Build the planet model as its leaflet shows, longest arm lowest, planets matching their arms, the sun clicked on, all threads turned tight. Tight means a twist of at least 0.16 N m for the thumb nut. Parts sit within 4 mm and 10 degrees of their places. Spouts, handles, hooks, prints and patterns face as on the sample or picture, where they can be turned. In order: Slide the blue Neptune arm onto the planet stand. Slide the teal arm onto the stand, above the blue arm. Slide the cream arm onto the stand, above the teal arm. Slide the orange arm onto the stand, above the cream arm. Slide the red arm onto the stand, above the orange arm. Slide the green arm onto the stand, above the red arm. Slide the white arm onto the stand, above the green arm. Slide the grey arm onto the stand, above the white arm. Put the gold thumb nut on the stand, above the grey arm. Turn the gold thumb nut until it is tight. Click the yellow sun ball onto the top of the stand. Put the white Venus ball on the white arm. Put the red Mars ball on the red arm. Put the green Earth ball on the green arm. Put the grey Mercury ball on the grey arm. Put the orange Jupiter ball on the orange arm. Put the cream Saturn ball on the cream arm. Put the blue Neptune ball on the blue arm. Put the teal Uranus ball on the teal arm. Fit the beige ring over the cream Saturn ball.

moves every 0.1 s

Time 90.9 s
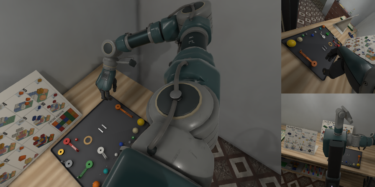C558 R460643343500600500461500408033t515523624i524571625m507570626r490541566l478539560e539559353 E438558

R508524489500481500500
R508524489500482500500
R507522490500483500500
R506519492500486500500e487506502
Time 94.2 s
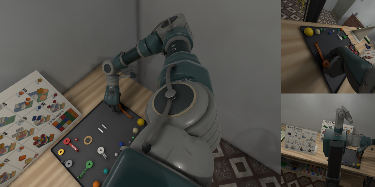C558 R464666338500600500491500400023t515527624i524566625m506564625r490541562l479539556e527569355 E438558

Rr500500497l500500498
Rl500500498
R500497498r500501497l500501498
R499490498
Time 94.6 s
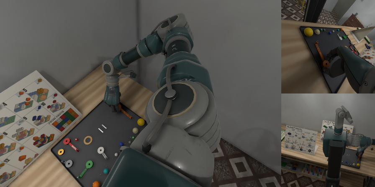C558 R464666338500600500491500400023t515527624i524566625m506564625r490541558l479540553e527569355 E438558

R496480497l500501498
R486469492500501500500r499501498
R475461485500502500500
R465459479500503500500e488492503
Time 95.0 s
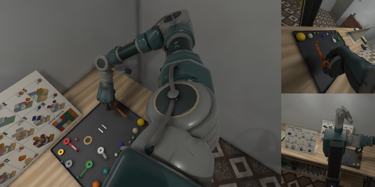C558 R457653335500600500489500401023t515527624i524566625m506564625r490542556l478541552e527566355 E438558

R460462476500503500500t500514496r500501499l500501499e479492504
R457465474500504500500e475496503
R456467474500504500500e472499502
R456468473500505500500e469499501
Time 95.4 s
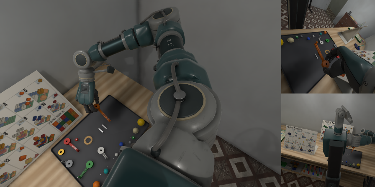C558 R441640325500600500484500401023t515527624i524566625m506564625r490543556l478542551e518564356 E438558

R455470473501505500500e465498500
R455471472501506500500e464496499
R454471472500506501500e462496497
R454471473500507501500e461495495
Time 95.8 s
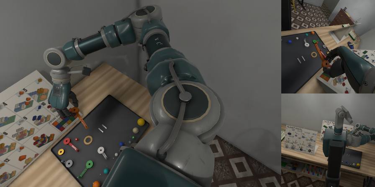C558 R422628314500600500476500403023t515527624i524566625m506564625r490543556l478542551e504562356 E438558

R453472473500507501500e460495493
R453473472500508500500e459493491
R453473472500508500500e459491489
R453473472501509501500e460489487
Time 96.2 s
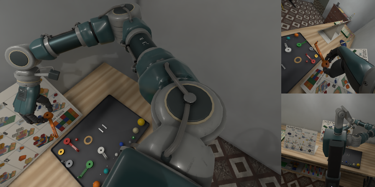C558 R404617304501600500466500406023t515527624i524566625m506564625r490543556l478542551e488559353 E438558

R453474472501509501500e459489484
R453475471500509501500e459490481
R453475471500510500500e459490478
R452476471500511501500e460487476
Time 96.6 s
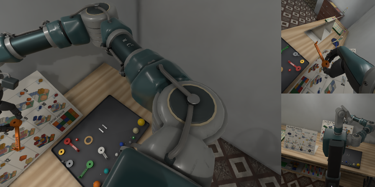C558 R385608293501600500454500411023t515527624i524566625m506564625r490543556l478542551e471556345 E438558

R453478472501511501500
R457481474501510501500
R463485478501509501500
R475494484500506501500
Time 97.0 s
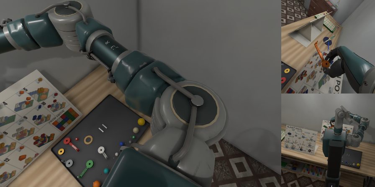C558 R368600283501600500442501418023t515527624i524566625m506564625r490543556l478542551e457550335 E438558

R486500490500504501500
R495502496
hold
hold
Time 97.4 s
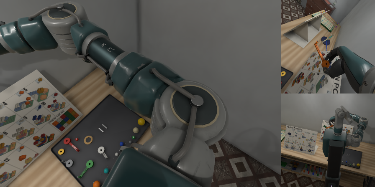C558 R366601282500600500440500420023t515527624i524566625m506564625r490543556l478542551e455550332 E438558

hold
hold
R501500498
hold
R501500498
R501500498
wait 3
B500502500
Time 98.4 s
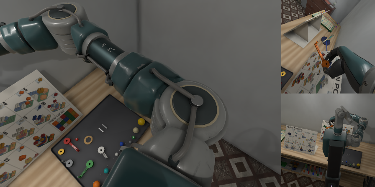C558 R366601282500600500441500420023t515527624i524566625m506564625r490543556l478542551e455550333 E438558

B501509500
Rt500514497i499492498m501493498 B503519500
B505530500
B507539500
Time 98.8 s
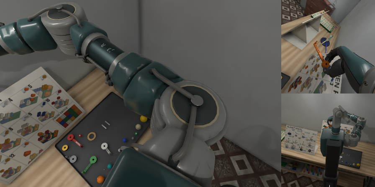C558 R365601281500600500441500420023t514527624i524565625m507564626r490543556l478542551e455550333 E438558

B508548500
B509555500
B510562500
B511566500
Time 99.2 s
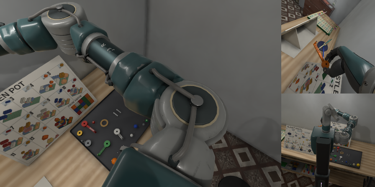C558 R366601281500600500441500420023t514527625i524565625m507564626r490543556l478542551e456550335 E438558

B512570500
B512571500
Rt502515496m499493497 B512572500
B512570500
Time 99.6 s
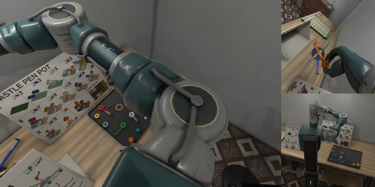C558 R366601282500600500441500420023t514527625i524565625m507564626r490543556l478542551e457550335 E438558

B511568500
B510563500
B509558500
B509550500
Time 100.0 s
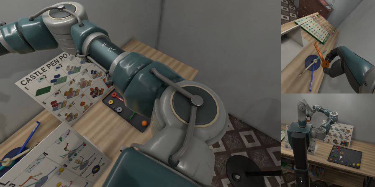C558 R366601282500600500441500420023t515527625i524565625m506564625r490543556l478542551e457550335 E438558

B507542500
B506533500
B504524500
B502514500
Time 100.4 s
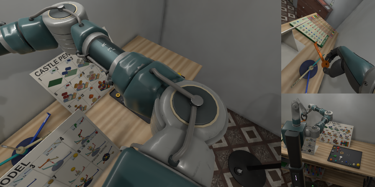C558 R366601282500600500441500420023t515527625i524565625m506564625r490543556l478542551e456550334 E438558

hold
hold
hold
hold
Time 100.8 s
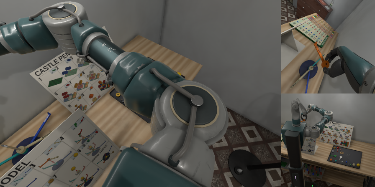C558 R366601282500600500441500420023t515527625i524565625m506564625r490543556l478542551e454550332 E438558

hold
hold
hold
Rt503515496i498492498
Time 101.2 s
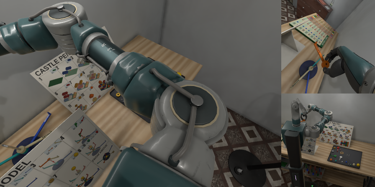C558 R366601282500600500441500420023t515527625i524565625m506564625r490543556l478542551e455550333 E438558

hold
hold
R500504498500504500500
R500509497500508500500
